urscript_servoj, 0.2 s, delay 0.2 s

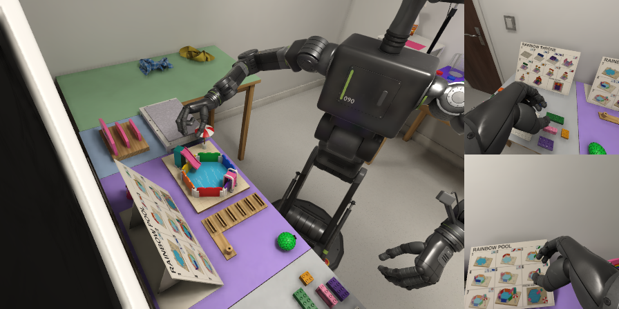R joints -28 60 22 123 16 -30 95, 454 -413 296, 70 39 -59, 68 -63 38, 28, tips 15 25 124, 24 68 125, 6 68 126, -10 40 66, -22 40 60. L joints 42 70 -48 115 58 -42 75, 487 241 264, 16 -62 -76, -97 -26 0, 18, tips 15 -30 125, 21 -63 125, 4 -63 126, -12 -63 122, -27 -65 109. Torso joints 382. Base. Camera 965 69 884, -61 -38 -70, -58 81 8
servoj([-0.4946, 1.0455, 0.3896, 2.1449, 0.2834, -0.5243, 1.6601]) # right
rq_move(180) # right
set_thumb([0.015, 0.025, 0.124]) # right
set_index([0.024, 0.068, 0.125]) # right
set_middle([0.006, 0.068, 0.126]) # right
set_ring([-0.010, 0.040, 0.066]) # right
set_little([-0.022, 0.040, 0.060]) # right
servoj([0.7330, 1.2131, -0.8442, 2.0109, 1.0126, -0.7347, 1.3163]) # left
rq_move(208) # left
set_thumb([0.015, -0.030, 0.125]) # left
set_index([0.021, -0.063, 0.125]) # left
set_middle([0.004, -0.063, 0.126]) # left
set_ring([-0.012, -0.063, 0.122]) # left
set_little([-0.027, -0.065, 0.109]) # left
set_torso([0.382])
set_base([0.000, 0.000, 0.0000])

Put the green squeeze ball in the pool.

servoj([-0.4921, 1.0998, 0.3464, 2.1590, 0.5567, -0.7770, 1.6138]) # right
set_thumb([0.015, 0.025, 0.125]) # right
set_ring([-0.010, 0.040, 0.065]) # right
set_little([-0.021, 0.039, 0.059]) # right
rq_move(209) # left
set_ring([-0.012, -0.064, 0.122]) # left
set_base([0.000, 0.000, 0.0002])
